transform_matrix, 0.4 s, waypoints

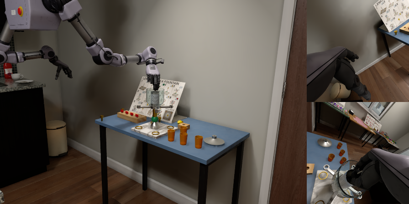R 491 -435 276, 0 0 -100, -59 -81 0, 21, tips 15 26 124, 22 62 126, 5 61 126, -12 43 56, -28 40 51. L 345 343 269, 0 0 -100, -100 0 0, 96, tips 15 12 123, 26 -105 124, 5 -106 125, -16 -106 122, -40 -102 103. Base. Camera -673 -1414 562, 74 63 -24, 65 -76 1
right matrix: 0.806 -0.592 -0.005 0.491 -0.592 -0.806 -0.001 -0.435 -0.003 0.003 -1.000 0.276; gripper: 0.021; thumb: 0.015 0.026 0.124; index: 0.022 0.062 0.126; middle: 0.005 0.061 0.126; ring: -0.012 0.043 0.056; little: -0.028 0.040 0.051
left matrix: 0.000 -1.000 0.000 0.345 -1.000 0.000 0.000 0.343 0.000 0.000 -1.000 0.269; gripper: 0.096; thumb: 0.015 0.012 0.123; index: 0.026 -0.105 0.124; middle: 0.005 -0.106 0.125; ring: -0.016 -0.106 0.122; little: -0.040 -0.102 0.103
base: 0.000 0.000 0.000

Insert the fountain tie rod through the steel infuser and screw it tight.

right matrix: 0.873 -0.488 -0.004 0.492 -0.488 -0.873 -0.003 -0.434 -0.002 0.004 -1.000 0.276; gripper: 0.024; thumb: 0.015 0.023 0.124; index: 0.022 0.064 0.125; middle: 0.005 0.064 0.125; ring: -0.012 0.042 0.056; little: -0.027 0.039 0.052
left matrix: 0.000 -1.000 0.001 0.346 -1.000 0.000 0.001 0.344 -0.001 -0.001 -1.000 0.270
